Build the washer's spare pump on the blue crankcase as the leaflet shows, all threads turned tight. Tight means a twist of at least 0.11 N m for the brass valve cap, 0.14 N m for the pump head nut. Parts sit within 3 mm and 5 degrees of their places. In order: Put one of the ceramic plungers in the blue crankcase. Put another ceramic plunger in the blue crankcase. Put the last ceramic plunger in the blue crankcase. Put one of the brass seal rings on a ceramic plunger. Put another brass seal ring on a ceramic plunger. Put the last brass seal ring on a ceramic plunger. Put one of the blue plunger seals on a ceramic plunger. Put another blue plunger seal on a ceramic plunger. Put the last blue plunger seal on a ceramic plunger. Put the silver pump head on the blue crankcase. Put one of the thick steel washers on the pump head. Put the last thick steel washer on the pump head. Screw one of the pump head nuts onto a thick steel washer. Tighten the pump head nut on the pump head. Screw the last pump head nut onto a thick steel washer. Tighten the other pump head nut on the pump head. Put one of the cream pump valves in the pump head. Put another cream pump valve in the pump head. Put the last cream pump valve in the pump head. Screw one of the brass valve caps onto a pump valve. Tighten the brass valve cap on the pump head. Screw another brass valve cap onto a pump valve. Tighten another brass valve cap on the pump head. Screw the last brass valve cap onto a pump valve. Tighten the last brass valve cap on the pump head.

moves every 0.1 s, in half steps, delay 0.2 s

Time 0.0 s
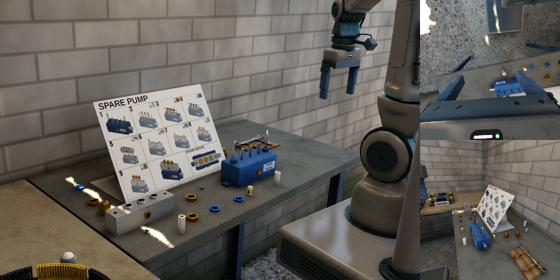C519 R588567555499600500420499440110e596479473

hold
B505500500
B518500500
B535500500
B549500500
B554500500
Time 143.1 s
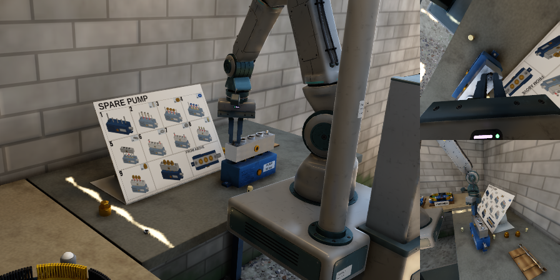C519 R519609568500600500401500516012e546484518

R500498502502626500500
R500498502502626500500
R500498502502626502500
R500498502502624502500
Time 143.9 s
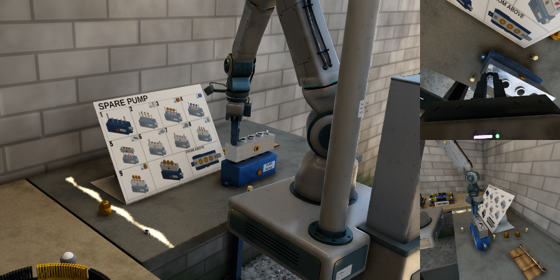C519 R519609568500600499531501595012e537485513

R500496502502556500500
R500496502502534500500
R500496502502530500500
R500496502502530500500
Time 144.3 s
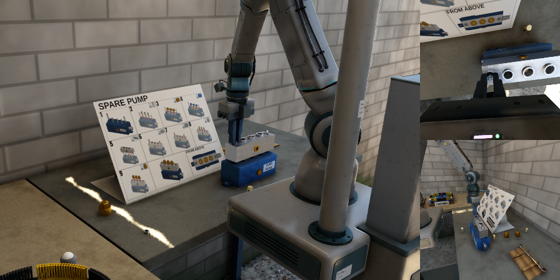C519 R519609568500600499577500564012e532487509

R500496502500528500500
R500496500500518500500
hold
hold
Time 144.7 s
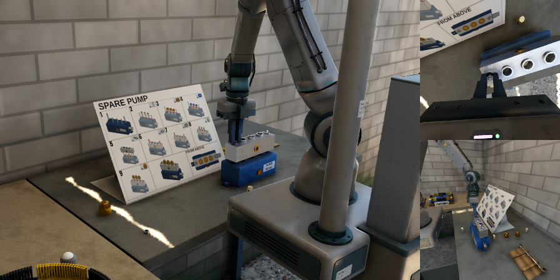C519 R519609568500600499588500547012e530488508

hold
hold
R500496502502500500510
R500496502502500500509
hold
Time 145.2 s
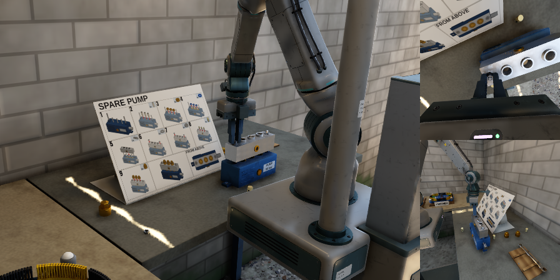C519 R519609569500600499589500546014e529488508

hold
R500502498498478500500
R500502498498440500500
R500500500500406500500
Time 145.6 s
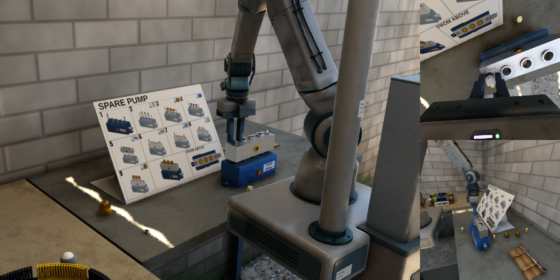C519 R519609569500600500589500546021e530488507

R502500500500386500500
R502500500500378500500
R500500500498376498500
R500500500498376498500
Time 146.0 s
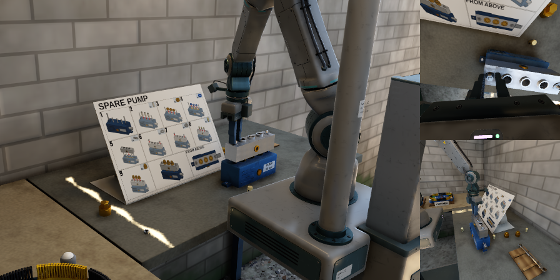C519 R519609568500600500542500591021e535486511

R500500500500376500500
R500500500500374500500
R500500500500374500500
R500500500498374498500
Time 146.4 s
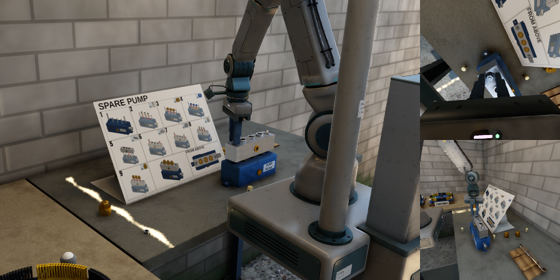C519 R519609569500600500459500591021e541484515

R500500500498376500500
R500500500498376500500
R502500500500374500500e510500506
R500500500500374500500
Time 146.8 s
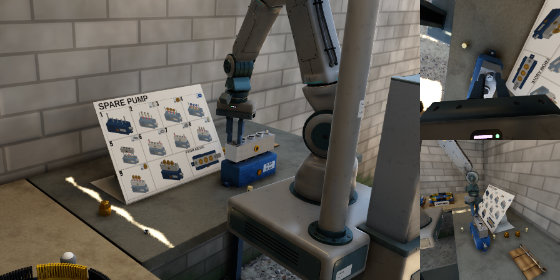C519 R519609569500600500404500528021e545484517

R500500500500374500500
R500500500500376500500
R500500500500374500500
R500500500500374498500
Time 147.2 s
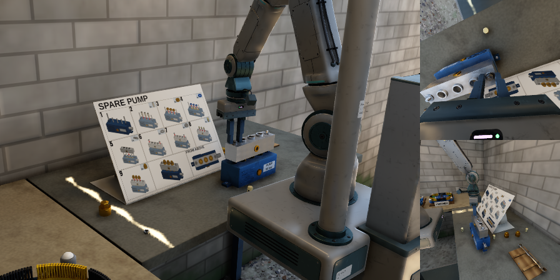C519 R519609569500600500416500445021e547484519

R500500500500374498500
R500500500500376500500
R500500500498376500500
R500500500500374500500
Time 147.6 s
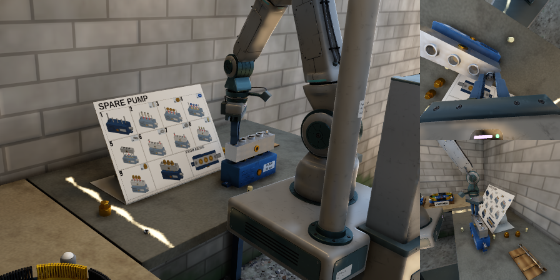C519 R519609569500600500488500401021e550483521

R500500500500374500500
R500500500500374500500
R502500500500374500500
R500500500500374500500
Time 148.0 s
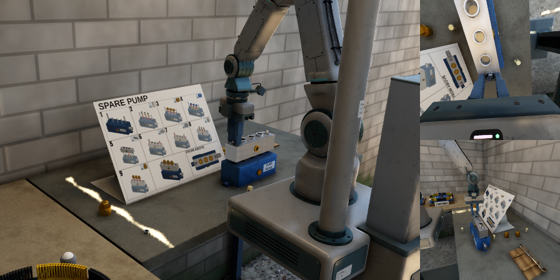C519 R519609569500600500567500426021e552483523

R500500500500376500500
R500500500500382500500
R500500500500394500500e504500504
R500500500500422500500
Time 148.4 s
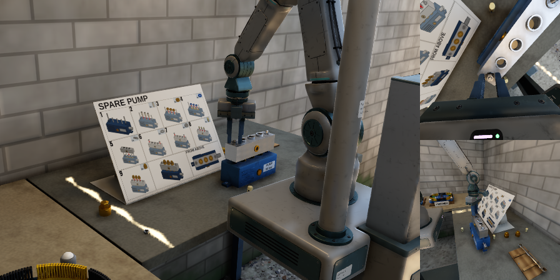C519 R519609569500600500600500503021e555483524

R500500500500460500500
hold
hold
hold
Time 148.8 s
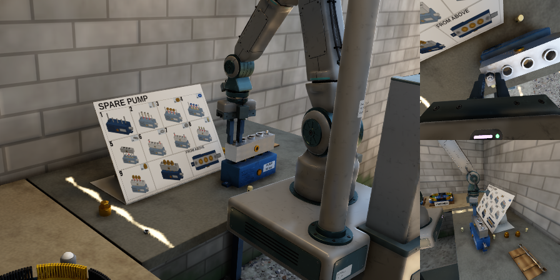C519 R519609569500600500589500546021e555483525

R500500500500500500479
hold
hold
hold
R500500500500506500500
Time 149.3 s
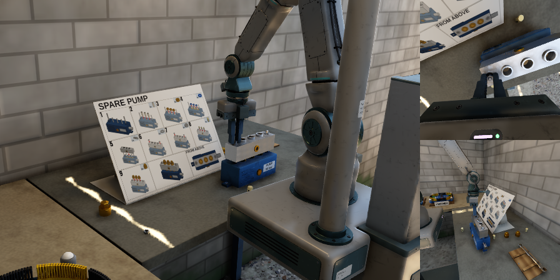C519 R519609569500600500589500546012e555483525

R500500500500540500500
R500500500500578500500
R500500500500606500500
R500500500500618500500
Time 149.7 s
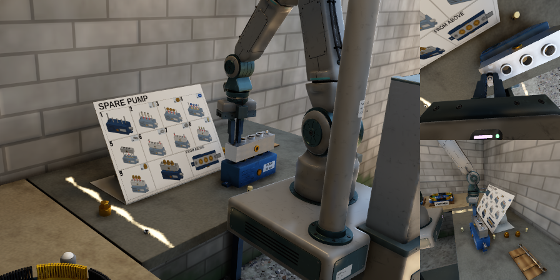C519 R519609569500600500595500531012e555483525

R500500500500624500500
R500500500500624500500
R500500500500624500500
R500500500500626500500
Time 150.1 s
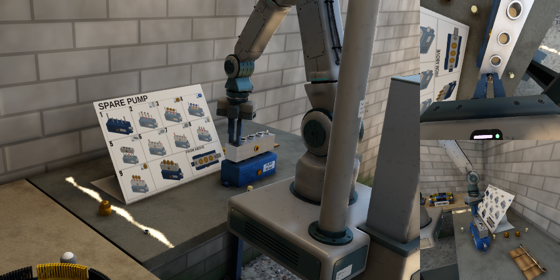C519 R519609569500600500588500452012e553483524

R500500500500626500500
R500500500500624500500
R500498500500624500500
R500498500500626500500
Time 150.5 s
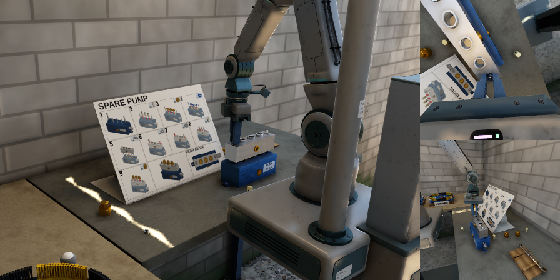C519 R519609569500600500521500402012e551483522

R500498500500626500500
R500498500500624500500
R500498502502624500500
R500498502502626500500
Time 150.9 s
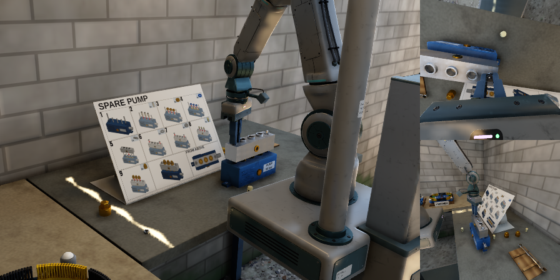C519 R519609568500600500440500420012e549483521

R500498502502626500500
R500498502500626500500e481502485
R500498502500624500500
R500498502502624500500
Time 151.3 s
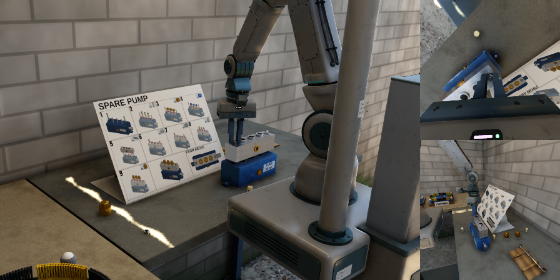C519 R519609568500600500400500494012e546484519

R500498502502624500500
R500498502502626500500
R500498502502626500500
R500498502502626500500
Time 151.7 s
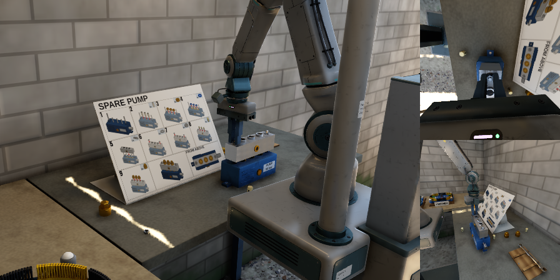C519 R519609568500600499430500571012e542484516

R500498502502624500500
R500496502502622500500
R500496502502616500500
R500496502502606500500
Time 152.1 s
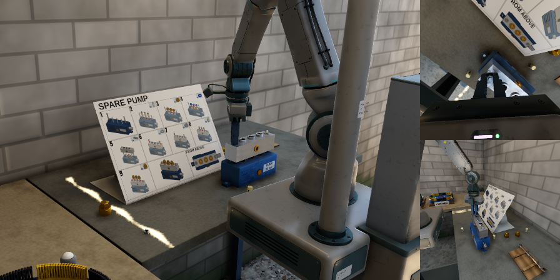C519 R519609568500600499508501600012e538485514

R500496500502586500500
R500496500502568500500
R500496500502556500500
R500496500502550500500
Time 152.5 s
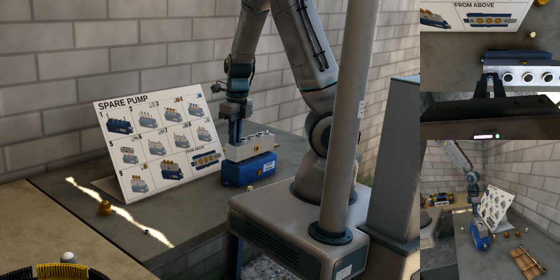C519 R519610569500600499569501572012e533487510

R500496500502548500500e479506485
R500496500500544500500e473510481
R500496500500530500500
hold
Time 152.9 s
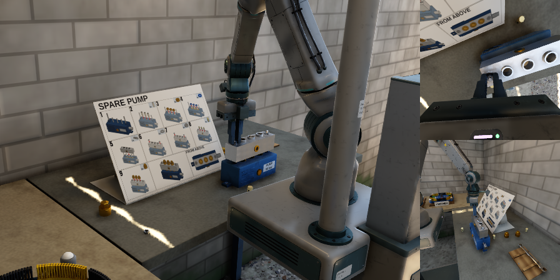C519 R519610569500600500590500544012e529488508

hold
R500496500500502500511
hold
R500496500
